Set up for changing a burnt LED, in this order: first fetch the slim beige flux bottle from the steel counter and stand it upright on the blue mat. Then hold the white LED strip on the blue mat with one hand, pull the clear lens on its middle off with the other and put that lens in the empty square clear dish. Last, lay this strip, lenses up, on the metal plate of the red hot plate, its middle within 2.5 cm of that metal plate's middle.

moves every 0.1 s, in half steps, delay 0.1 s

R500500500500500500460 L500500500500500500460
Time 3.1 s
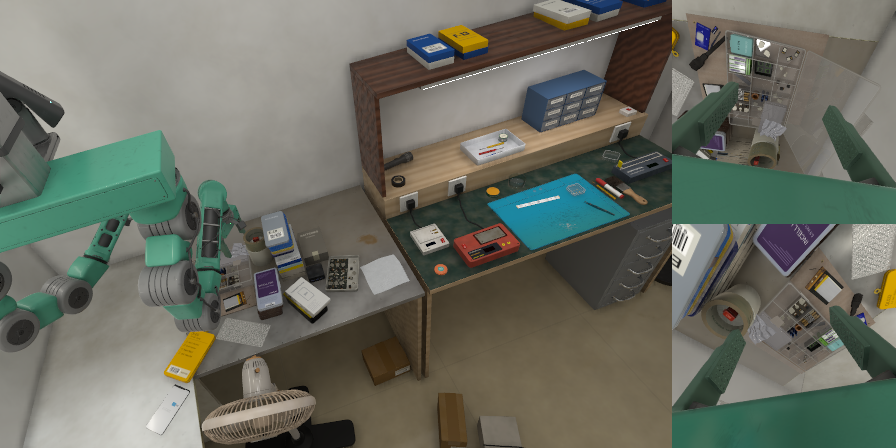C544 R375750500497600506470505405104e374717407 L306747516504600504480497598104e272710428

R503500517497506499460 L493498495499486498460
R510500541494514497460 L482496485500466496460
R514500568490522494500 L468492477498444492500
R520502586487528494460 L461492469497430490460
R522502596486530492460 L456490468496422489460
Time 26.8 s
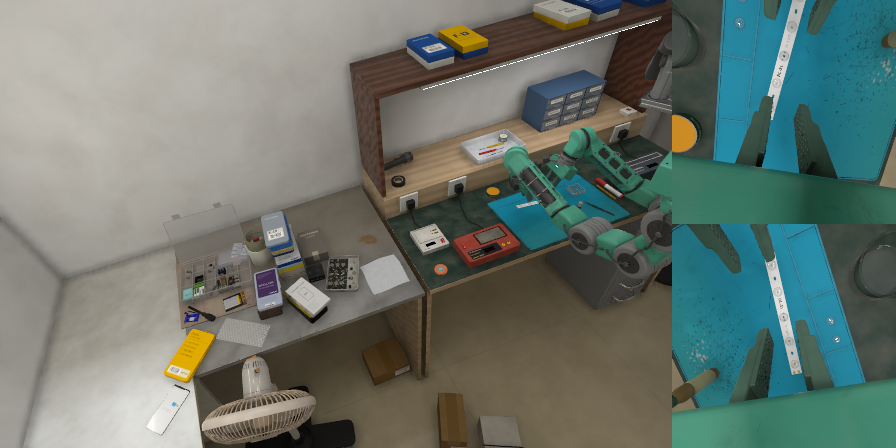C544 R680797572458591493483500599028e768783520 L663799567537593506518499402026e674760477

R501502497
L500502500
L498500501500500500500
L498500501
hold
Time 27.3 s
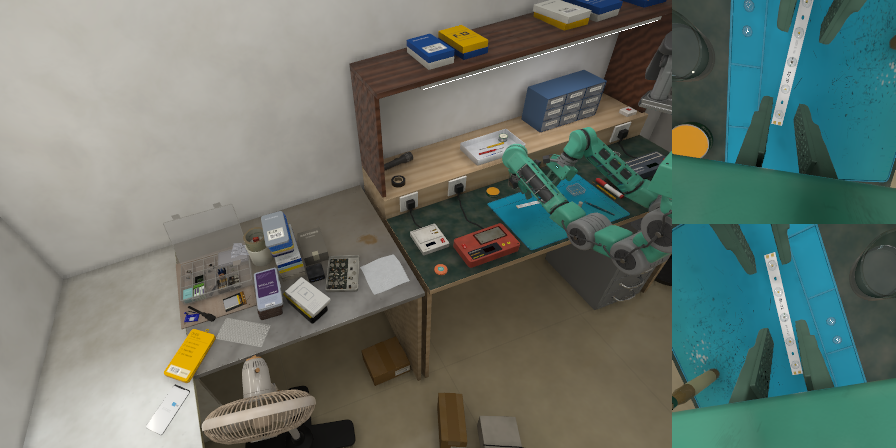C544 R680797571458591493483500599028e768783520 L663799568537593506517500402026e674759478

R496510498 L506514499
R485528495 L519536501500502500500
R480542493e501506497 L526552501e513506490
R474548492500498500500 L523548503
R478544494 L515540503
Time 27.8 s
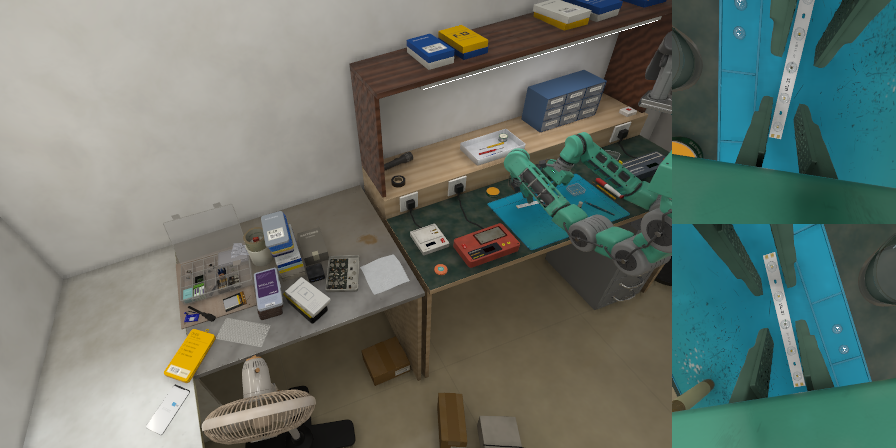C544 R676804570459591492483500598028e768785519 L667808569537593506516500401026e676761477

R484536496 L507532500501500502500
R492528498 L503522501
R497524499
R500516500
R501508502
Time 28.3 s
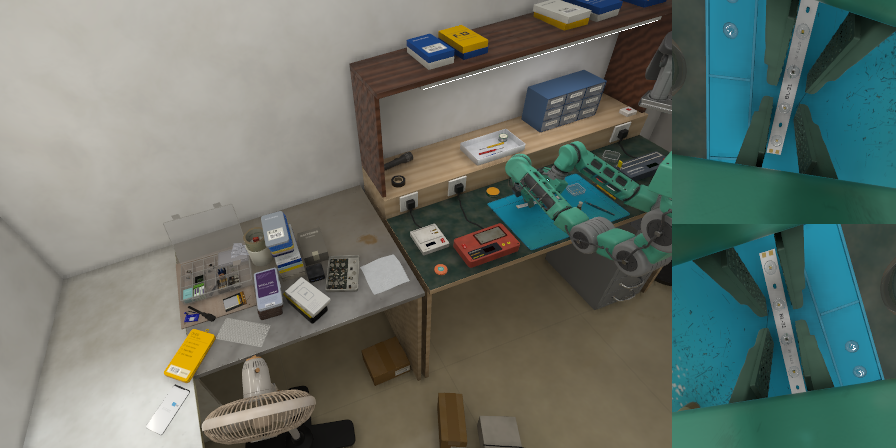C544 R673812569458591492482500598027e769785518 L668812569537593506516500401026e676762476

hold
hold
L500504500500500500490
L500504500500500500490
L500504500500500500490
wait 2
L500504500500500500477
hold
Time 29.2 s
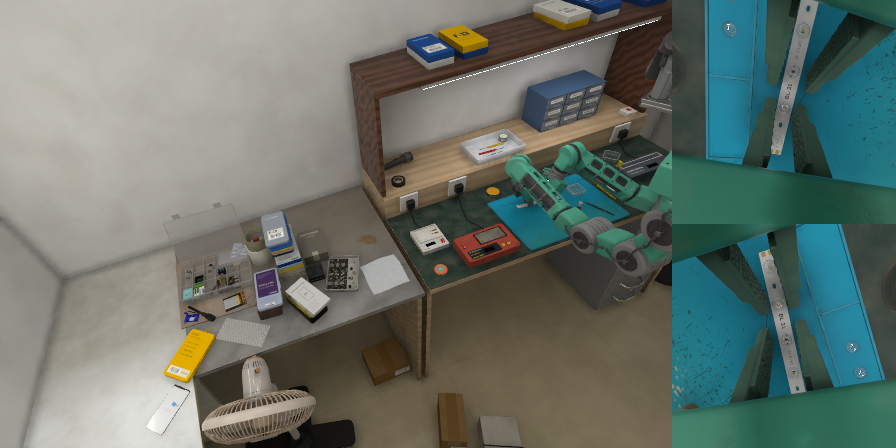C544 R673812569458591492482500598027e769785518 L668812569537593506516500401017e676762476

hold
hold
hold
hold
hold
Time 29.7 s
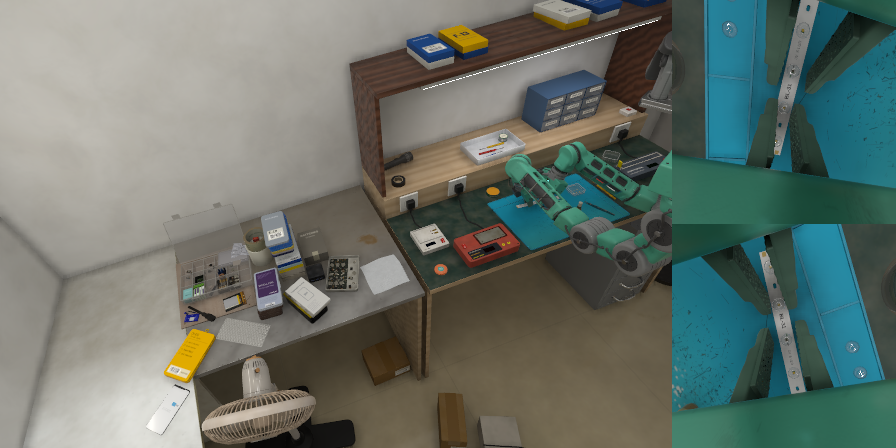C544 R673812569458591492482500598027e769785518 L668812569536593506516500401016e676763476

R501502502
R499500503501500497490
R499500503502500499473
R498500501500500500500
hold
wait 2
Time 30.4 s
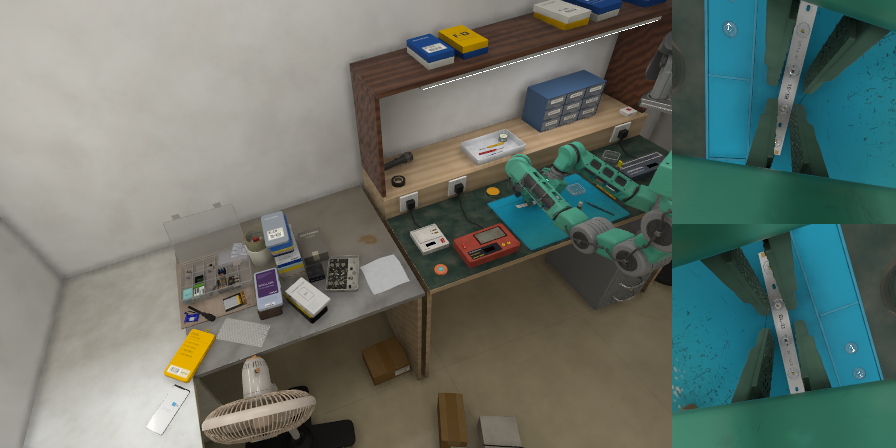C544 R673812570459591492482500598018e769785518 L668812569536593506516500401016e676763476

hold
hold
hold
hold
L500502500
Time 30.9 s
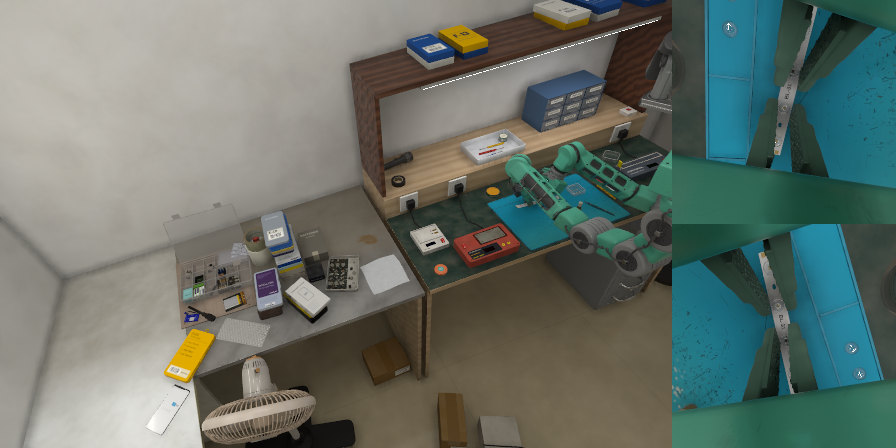C544 R673812570459591492482500598012e769785518 L668812569537593506516500401016e676763476

R503494501 L500510500
R503490501 L500516500
R500486500 L500518500
R500484500
R500488500
R501488502
